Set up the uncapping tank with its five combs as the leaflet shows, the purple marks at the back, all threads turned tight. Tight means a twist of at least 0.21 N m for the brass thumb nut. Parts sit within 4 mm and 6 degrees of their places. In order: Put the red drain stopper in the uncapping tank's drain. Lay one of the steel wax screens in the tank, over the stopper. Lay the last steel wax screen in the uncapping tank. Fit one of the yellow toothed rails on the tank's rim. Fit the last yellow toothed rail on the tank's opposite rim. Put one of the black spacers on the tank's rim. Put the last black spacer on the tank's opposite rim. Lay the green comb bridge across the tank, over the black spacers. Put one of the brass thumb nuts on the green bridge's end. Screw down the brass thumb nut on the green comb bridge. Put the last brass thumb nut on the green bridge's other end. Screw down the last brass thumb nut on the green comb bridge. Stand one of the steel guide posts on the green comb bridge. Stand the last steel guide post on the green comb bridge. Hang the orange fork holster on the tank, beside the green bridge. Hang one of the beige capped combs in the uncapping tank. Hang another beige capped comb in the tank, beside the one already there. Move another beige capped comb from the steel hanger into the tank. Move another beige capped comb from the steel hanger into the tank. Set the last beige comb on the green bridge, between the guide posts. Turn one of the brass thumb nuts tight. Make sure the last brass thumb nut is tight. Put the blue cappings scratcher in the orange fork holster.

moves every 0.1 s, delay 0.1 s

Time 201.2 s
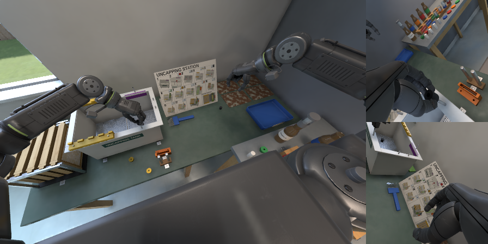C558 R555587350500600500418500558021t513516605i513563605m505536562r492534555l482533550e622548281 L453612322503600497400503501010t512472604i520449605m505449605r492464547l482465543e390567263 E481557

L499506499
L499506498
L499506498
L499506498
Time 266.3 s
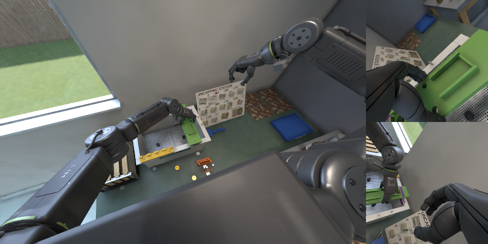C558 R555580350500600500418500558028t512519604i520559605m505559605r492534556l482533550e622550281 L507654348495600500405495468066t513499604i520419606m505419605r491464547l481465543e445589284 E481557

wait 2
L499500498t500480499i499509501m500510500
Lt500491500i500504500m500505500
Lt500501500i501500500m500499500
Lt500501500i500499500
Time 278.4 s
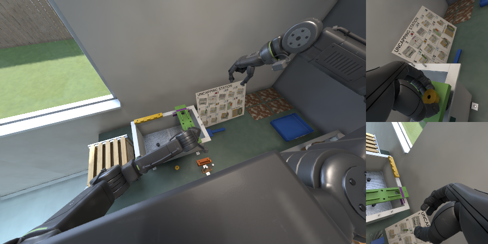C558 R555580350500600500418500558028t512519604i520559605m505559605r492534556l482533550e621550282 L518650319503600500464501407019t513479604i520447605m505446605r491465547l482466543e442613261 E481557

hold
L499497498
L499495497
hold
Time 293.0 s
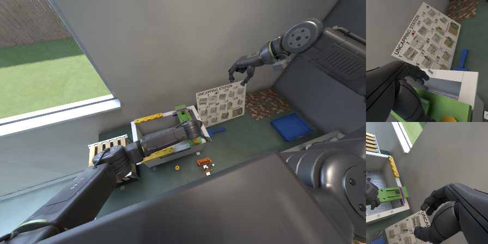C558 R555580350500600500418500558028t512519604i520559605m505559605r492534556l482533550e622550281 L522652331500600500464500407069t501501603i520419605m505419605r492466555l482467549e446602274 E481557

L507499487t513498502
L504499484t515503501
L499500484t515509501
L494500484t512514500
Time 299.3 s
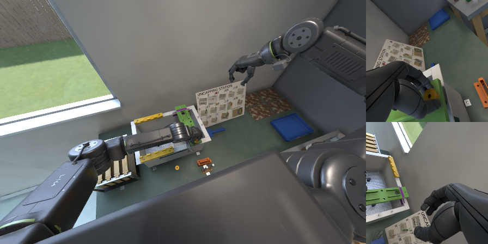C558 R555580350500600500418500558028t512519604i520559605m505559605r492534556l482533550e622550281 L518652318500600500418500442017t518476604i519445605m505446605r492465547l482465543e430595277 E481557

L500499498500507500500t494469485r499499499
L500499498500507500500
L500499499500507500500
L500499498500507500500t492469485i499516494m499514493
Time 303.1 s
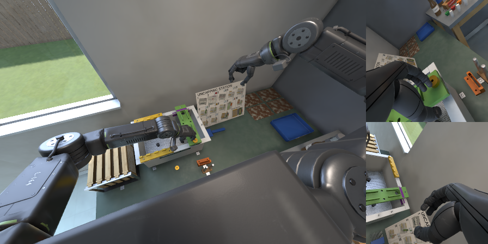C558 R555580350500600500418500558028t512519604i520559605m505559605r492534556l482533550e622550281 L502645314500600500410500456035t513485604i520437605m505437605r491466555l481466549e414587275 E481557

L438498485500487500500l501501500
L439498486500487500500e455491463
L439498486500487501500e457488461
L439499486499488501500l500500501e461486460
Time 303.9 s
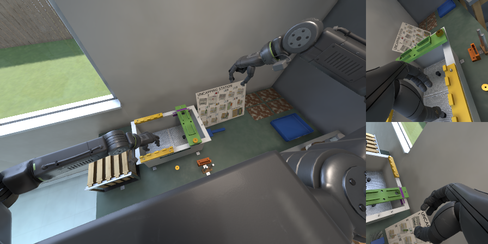C558 R556580350500600500418500558028t512519604i520559605m505559605r492534556l482533550e622550282 L458644305500600500428501430035t513485604i520437605m505437605r491466556l482467550e385579245 E481557

L439498486500488501500
L439499486500487500500
L439499486500487500500
L439498486500487500500
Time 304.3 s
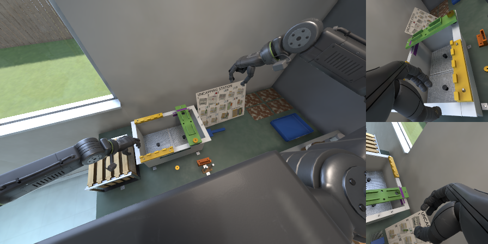C558 R556580350500600500418500558028t512519604i520559605m505559605r492534556l482533550e622550282 L436644300500600500440501420035t513485604i520437605m505437605r491466556l482467550e378571229 E481557

L439498486500487501500
L438498486499487501500
L439498486499487500500
L439498486500487500500
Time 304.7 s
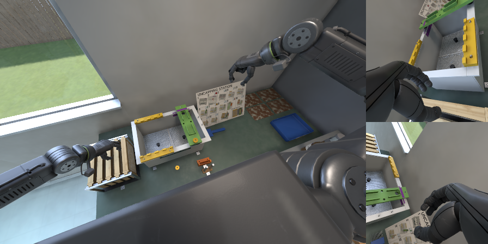C558 R556580350500600500418500558028t512519604i520559605m505559605r492534556l482533550e622550282 L414643296500600500454500411035t513485604i520437605m505437605r491466556l482467550e376564216 E481557

L440498487500488500500
L442498487500488501500
L449498488500489501500
L461498490500491501500
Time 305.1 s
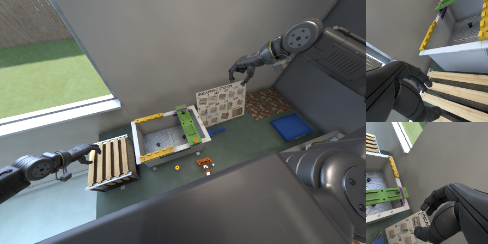C558 R556580350500600500418500558028t512519604i520559605m505559605r492534556l482533550e622550282 L394642291500600500468500405035t513485604i520437605m505437605r491466556l482467550e376559208 E481557

L474499493
L487499497500497500500
L495500498
L499500499
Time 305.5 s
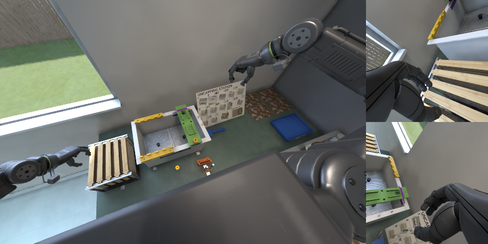C558 R556580350500600500418500558028t512519604i520559605m505559605r492534556l482533550e622550282 L387642290500600500473500404035t513485604i520437605m505437605r491466556l482467550e376558206 E481557

hold
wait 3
L502499499
hold
L502500499
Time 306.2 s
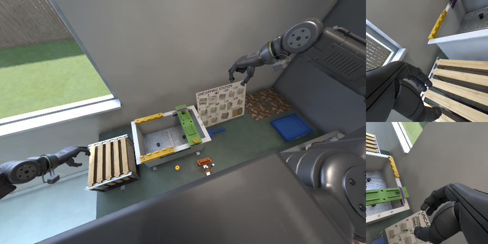C558 R556580350500600500418500558028t512519604i520559605m505559605r492534556l482533550e622550282 L387642290500600500473500404035t513485604i520437605m505437605r491466556l482467550e376558206 E481557

hold
hold
hold
B500497500
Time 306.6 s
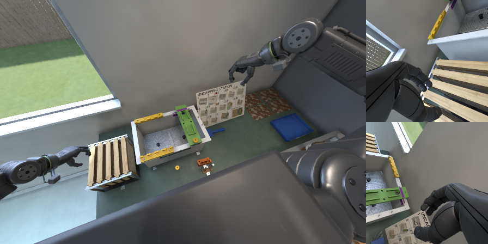C558 R556580350500600500418500558028t512519604i520559605m505559605r492534556l482533550e622550282 L387642290500600500473500404035t513485604i520437605m505437605r491466556l482467550e376558206 E481557

B500487499
B500474499
B500465499
B500466499
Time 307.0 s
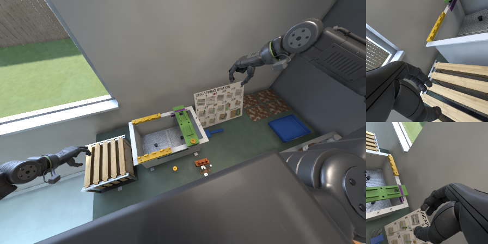C557 R557580350500600500418500558028t512519604i520559605m505559605r492534556l482533550e625550283 L388643290501600500473500404035t513485604i520437605m505437605r491466556l482467550e378558207 E481557

L505497501 B500477499
hold
hold
hold
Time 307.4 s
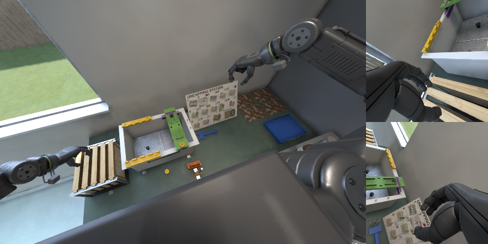C558 R554580350499600500418500558028t512519604i520559605m505559605r492534556l482533550e619550281 L385642289499600500473499404035t513485604i520437605m505437605r491466556l482467550e373558205 E481557

hold
hold
hold
hold
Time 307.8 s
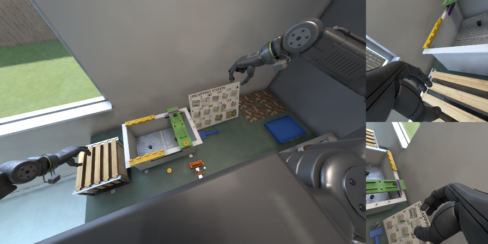C557 R556580350500600500418500558028t512519604i520559605m505559605r492534556l482533550e623550282 L388642290500600500473500404035t513485604i520437605m505437605r491466556l482467550e376558206 E481557

hold
hold
hold
hold
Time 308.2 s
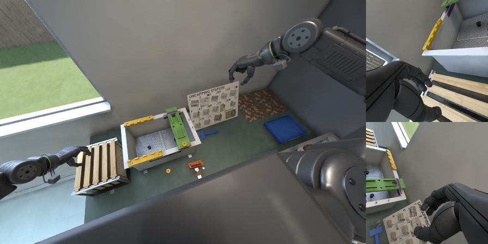C557 R556580350500600500418500558028t512519604i520559605m505559605r492534556l482533550e622550282 L387642290500600500473500404035t513485604i520437605m505437605r491466556l482467550e376558206 E481557

hold
L507501493500503500500t500502500i500497500m500497500
L513505485501508500500
L521510474501513501500
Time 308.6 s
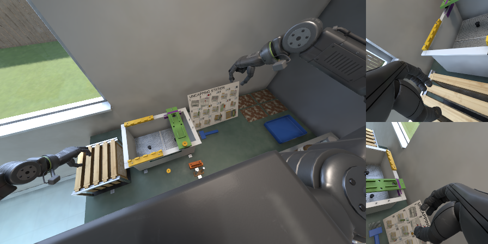C558 R556580350500600500418500558028t512519604i520559605m505559605r492534556l482533550e622550282 L389643288500600500469500405038t513486604i520435605m505435605r491466556l482467550e376558205 E481557

L527513465501518501500
L531515460501520500500
L532516459501521500500
L533516459501522500500
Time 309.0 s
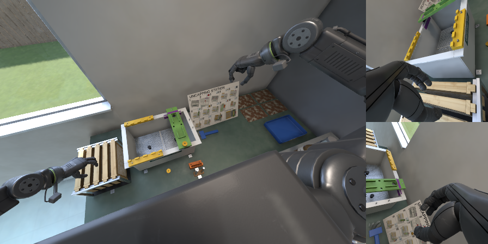C557 R556580350500600500418500558028t512519604i520559605m505559605r492534556l482533550e622550282 L399648275499600502448501414040t513487604i520434605m505434605r491466556l482467550e377556201 E481557

L535516459501522500500
L541514462501521500500
L547512467501519500500
L553509479501514500500
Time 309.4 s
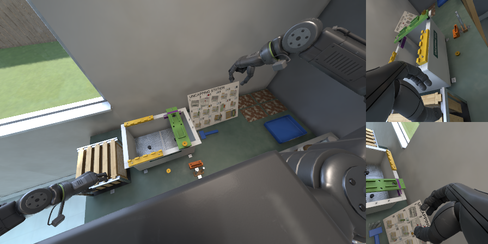C557 R556580350500600500418500558028t512519604i520559605m505559605r492534556l482533550e622550282 L413654262499600504428502431040t513487604i520434605m505434605r491466556l482467550e377557199 E481557

L556506490501509500500
L556507503502504500500
L555510511502501500500
L553514519503497500500
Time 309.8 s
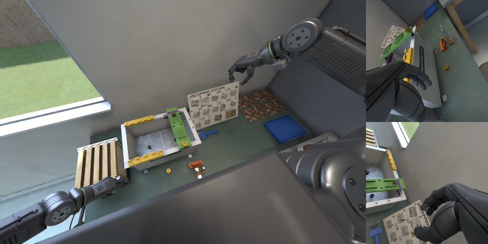C557 R556580350500600500418500558028t512519604i520559605m505559605r492534556l482533550e622550282 L433657261499600505422502437040t513487604i520434605m505434605r491466556l482467550e377565204 E481557

L552518524503495500500
L551520527503493500500
L551521528502493500500
L551521528502493500500
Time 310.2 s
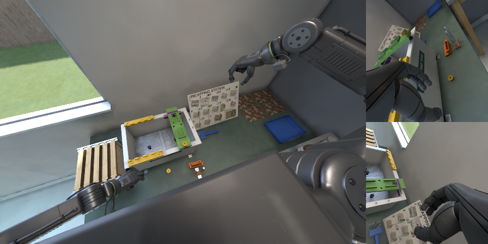C558 R556580350500600500418500558028t512519604i520559605m505559605r492534556l482533550e622550282 L451664271499600507427504432040t513487604i520434605m505434605r491466556l482467550e383585212 E481557

L552521528502494500500
L552521528503494500500
L551521528502494500500
L544523523502495500500
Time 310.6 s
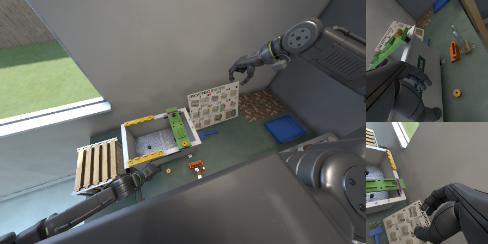C558 R556580350500600500418500558028t512519604i520559605m505559605r492534556l482533550e622550282 L470672281498600509433506426040t513487604i520434605m505434605r491466556l482467550e397605219 E481557

L532525517501496500500
L519530511500498501500
L508534508498499501500
L501537507496500500500
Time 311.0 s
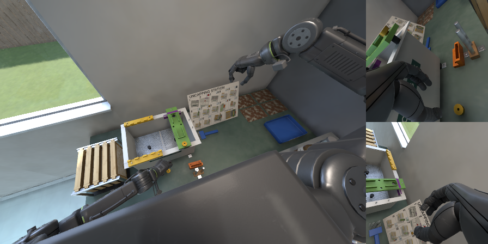C558 R555580350500600500418500558028t512519604i520559605m505559605r492534556l482533550e622550282 L479683287497600508435505424040t513487604i520434605m505434605r491466556l482467550e408614223 E481557

L497537508495501498500
L496537508495501498500
L496537506496500498500
L498534504
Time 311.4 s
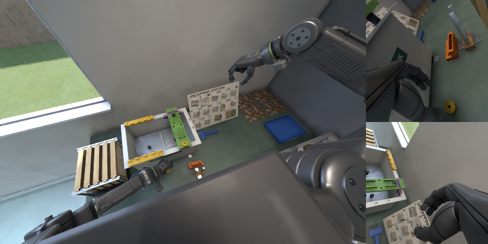C558 R556580350500600500418500558028t512519604i520559605m505559605r492534556l482533550e622550282 L478696289499600502435501424040t513487604i520434605m505434605r491466556l482467550e413616229 E481557

L499528504498500499500
L500518504
L499509502
hold
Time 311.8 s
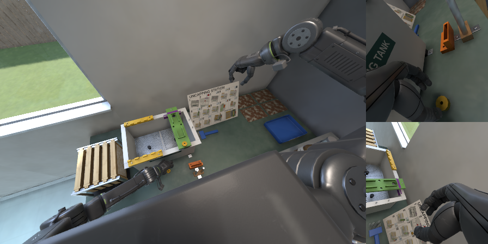C558 R555580350500600500418500558028t512519604i520559605m505559605r492534556l482533550e622550282 L478704291500600500435500424040t513487604i520434605m505434605r491466556l482467550e417617233 E481557

L499500499
hold
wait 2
L499505499
L499512499
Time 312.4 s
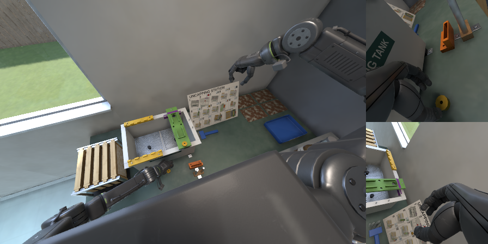C558 R555580350500600500418500558028t512519604i520559605m505559605r492534556l482533550e622550282 L478705291500600500435500424040t513487604i520434605m505434605r491466556l482467550e417618233 E481557

L499518499500499500500
L500520499
L499519498
L500516498
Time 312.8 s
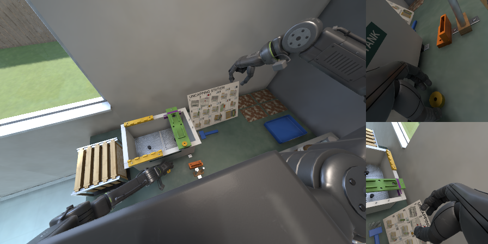C558 R555580350500600500418500558028t512519604i520559605m505559605r492534556l482533550e622550282 L478712291500600500435500424040t513487604i520434605m505434605r491466556l482467550e422619234 E481557

L499510498
hold
L499501499
hold
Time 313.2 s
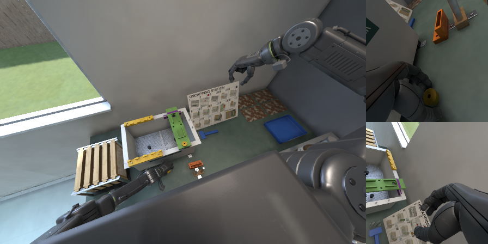C558 R555580350500600500418500558028t512519604i520559605m505559605r492534556l482533550e622550282 L477715291500600500435500424040t513487604i520434605m505434605r491466556l482467550e424620235 E481557

Lt500495500i500505500m500504500
hold
Lt500495500m500504500
Lt500496500i500504500m500504500
L500499499499500500500t500496500i500504500m500504500
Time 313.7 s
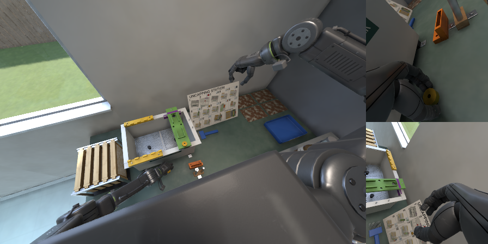C558 R555580350500600500418500558028t512519604i520559605m505559605r492534556l482533550e622550282 L477715291500600500435500424029t513481604i520440605m505439605r491466556l482467550e424620235 E481557

Li500504500m500504500
Lt500496500i500504500m500504500
Lt500496500i500504500m500504500
L499500499t500501500i500504500m500504500
Lt500495499i500501500m500501500l500500499
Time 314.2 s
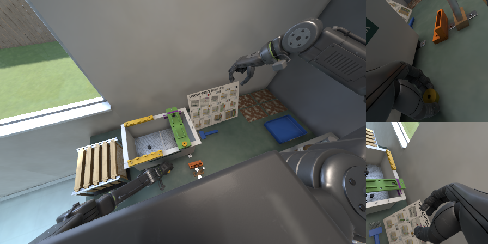C558 R555580350500600500418500558028t512519604i520559605m505559605r492534556l482533550e622550282 L478714291500600499435499424022t513479605i520444605m505443605r491466556l482467550e424620236 E481557

Lt501489497i499503499m500503499r500500498l501500498
Lt501483495i499505498m500505498
L500496499t501485496r500500497l501500498
L500490499i499508498m499508497l501500498
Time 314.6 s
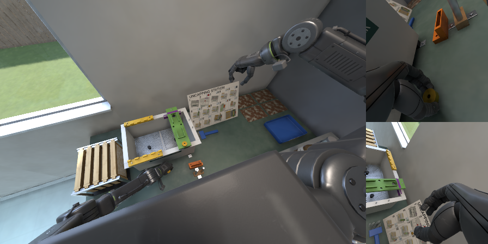C558 R555580350500600500418500558028t512519604i520559605m505559605r492534556l482533550e622550282 L477715291500600499435499424020t513477604i520445605m506443605r492466554l482467549e423620236 E481557

L500485499r500500498
L499483499r500500498l500500498
L500486499t501486496i499507498r500500498l500500498
L499491499
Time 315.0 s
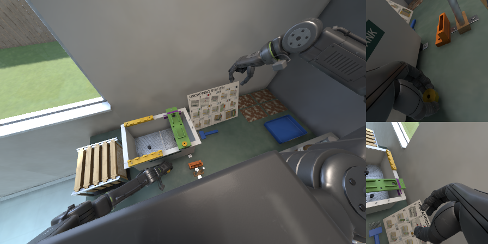C558 R555580350500600500418500558028t512519604i520559605m505559605r492534556l482533550e622550282 L477710291500600499436499424019t513477604i520445605m505444605r492466551l482467546e420619234 E481557

Lr500500498l500500498
hold
hold
Lr500499498l500499499
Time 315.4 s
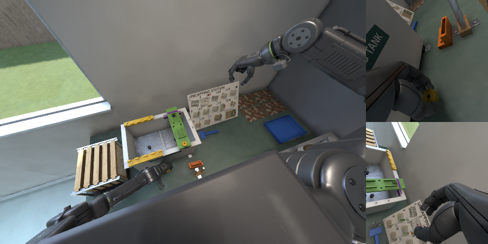C558 R555580350500600500418500558028t512519604i520559605m505559605r492534556l482533550e622550282 L477708291500600499435499424019t513477604i520445605m505444605r492466548l482466544e419618234 E481557

hold
L499500499
hold
L499500499
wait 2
L500491499501500500500
L500481498502501500500
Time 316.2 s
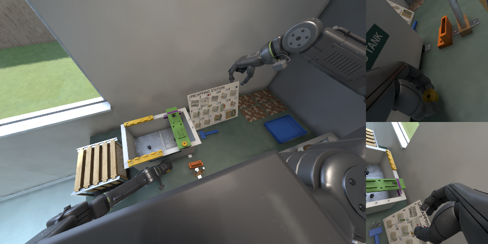C558 R555580350500600500418500558028t512519604i520559605m505559605r492534556l482533550e622550282 L477708291500600500435500424019t513477604i520445605m505444605r492466548l482466543e419618233 E481557

L500471495503501500500e482493491
L500465493503501500500t500486496r500499499l500499499
L501461492503500501500
L502460491504500502500
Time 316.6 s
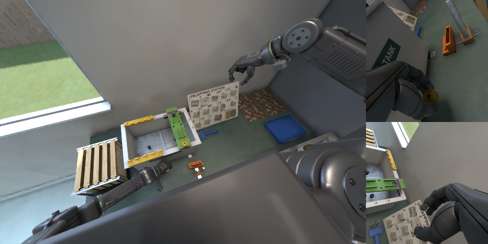C558 R555580350500600500418500558028t512519604i520559605m505559605r492534556l482533550e622550282 L478696289499600503435502424019t513477604i520445605m505444605r492465547l482465543e412616229 E481557

L502460490505500502500
L501460491506500501500
L501455492505499500500
L500450495
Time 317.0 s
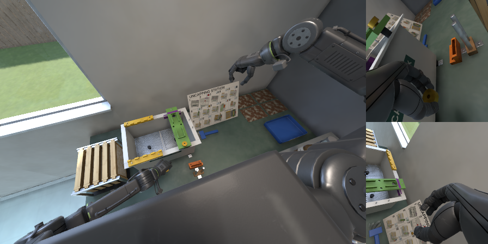C558 R556580350500600500418500558028t512519604i520559605m505559605r492534556l482533550e622550282 L478681287497600509435505424019t513477604i520445605m505444605r492465547l482465542e407613223 E481557

L500443497502500499500
L500440502
L504444514
L509453529500500500500e500495535
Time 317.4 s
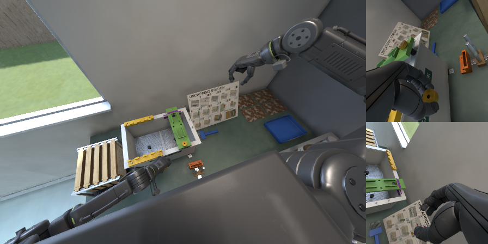C557 R556580350500600500418500558028t512519604i520559605m505559605r492534556l482533550e622550282 L479661288498599511435507424019t513477604i520445605m505444605r492465547l482465542e402609224 E481557

L513470544
L515483554
L513487556
L509484552
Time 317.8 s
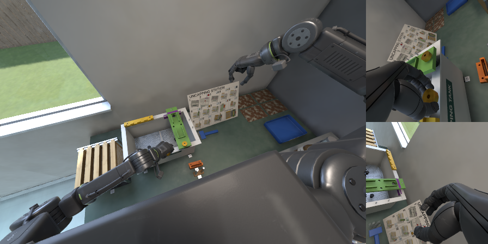C558 R556580350500600500418500558028t512519604i520559605m505559605r492534556l482533550e622550282 L484653306498599511435507424019t513477604i520445605m505444605r492465547l482465542e407609241 E481557

L504482540
L501485527
L499490514
hold
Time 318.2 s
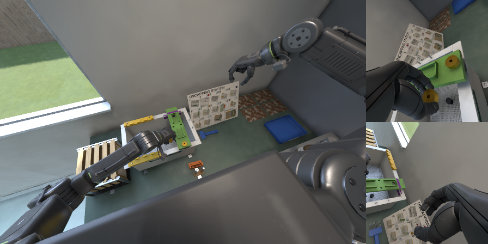C558 R555580350500600500418500558028t512519604i520559605m505559605r492534556l482533550e622550282 L485647318498599511435507424019t513477604i520445605m505444605r492465547l482465542e410607250 E481557

hold
hold
B501500500
B508500500
B520500499
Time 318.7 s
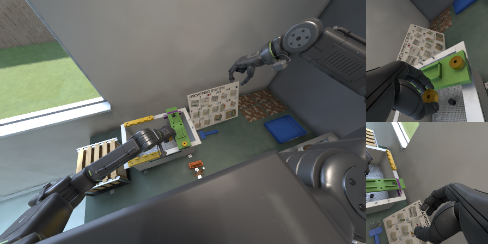C557 R555580350500600500418500558028t512519604i520559605m505559605r492534556l482533550e621550283 L485647318498599511435507424019t513477604i520445605m505444605r492465547l482465542e410607251 E481557

B533500499
B541500499
B543500499
B539500499
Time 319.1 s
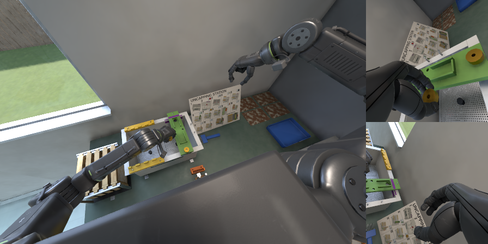C557 R555580351500600500418500558028t512519604i520559605m505559605r492534556l482533550e621550285 L484647319498599511435507424019t513477604i520445605m505444605r492465547l482465542e409607253 E481557

B529500500
B516500500
hold
hold
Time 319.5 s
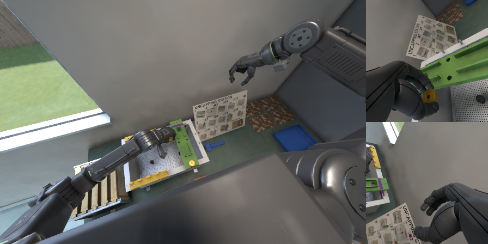C558 R556580348500600499418500558028t512519604i520559605m505559605r492534556l482533550e623550278 L485647316498599511435507424019t513477604i520445605m505444605r492465547l482465542e411607247 E481557

hold
hold
hold
hold
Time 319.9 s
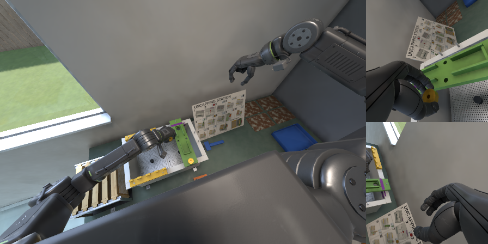C557 R555580350500600500418500558028t512519604i520559605m505559605r492534556l482533550e621550283 L484647319498599511435507424019t513477604i520445605m505444605r492465547l482465542e410607251 E481557

hold
hold
hold
hold
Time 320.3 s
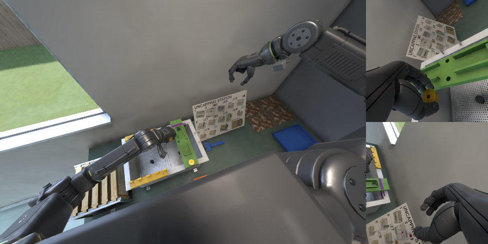C558 R556580350500600500418500558028t512519604i520559605m505559605r492534556l482533550e622550281 L485647318498599511435507424019t513477604i520445605m505444605r492465547l482465542e410607250 E481557

hold
L499499501500499500500
L500497504500495500500
L502495508499490499500
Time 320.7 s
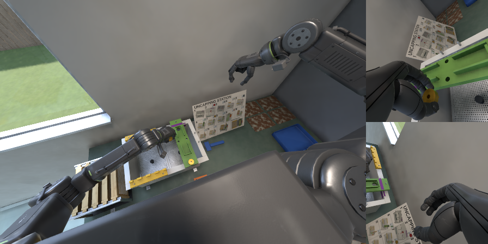C558 R555580350500600500418500558028t512519604i520559605m505559605r492534556l482533550e622550282 L485647318498599511436507424019t513477604i520445605m505444605r492465547l482465542e411607250 E481557

L503493514499485499500
L504492518499481498500
L504492521499479498500
L504493522498478498500t500487497i499507498m501508497r499499500
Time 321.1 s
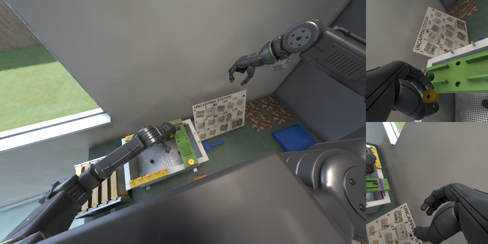C558 R556580350500600500418500558028t512519604i520559605m505559605r492534556l482533550e622550282 L486645324498600509451507413019t513477604i520445605m505444605r492465547l482465542e418610253 E481557

L504494522498478499500
L504496521499478499500
L504498521499479499500
L504499522499479499500
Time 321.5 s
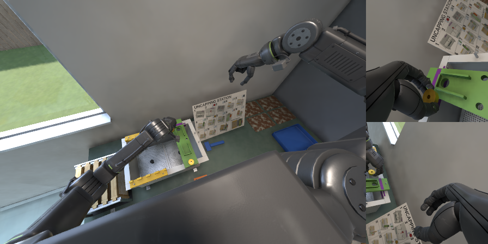C558 R555580350500600500418500558028t512519604i520559605m505559605r492534556l482533550e622550282 L487644332498600505477505403020t512477605i520446605m506444605r491464547l482465542e428612257 E481557

L504499522498479499500
L504499523499478499500t501485496
L504499523499478499500e528493518
L505500522499479498500e520484526
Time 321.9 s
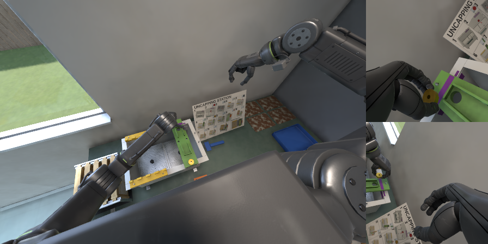C558 R555580350500600500418500558028t512519604i520559605m505559605r492534556l482533550e622550282 L489644341498600502503502400019t512477605i520446605m506444605r491464547l482465542e439612263 E481557

L505502521499479498500e503465542
L503505520499480499500e498456546
L499510515499485500500e499463536
L498514508499491499500e503479519
